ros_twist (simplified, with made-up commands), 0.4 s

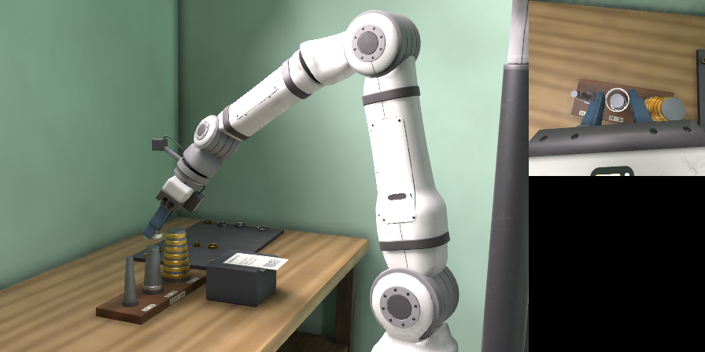R 580 -66 147, 56 13 -82, 22 -97 0, 36. Base. Camera -77 1003 465, 36 -92 -17, -93 -37 2

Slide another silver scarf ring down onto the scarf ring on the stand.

twist: {linear: {x: 0.002, y: 0.004, z: -0.114}, angular: {x: 0.00, y: 0.00, z: 0.00}}
gripper: {position: 0.029}
cmd_vel: {linear: {x: 0.000, y: 0.000}, angular: {z: 0.000}}
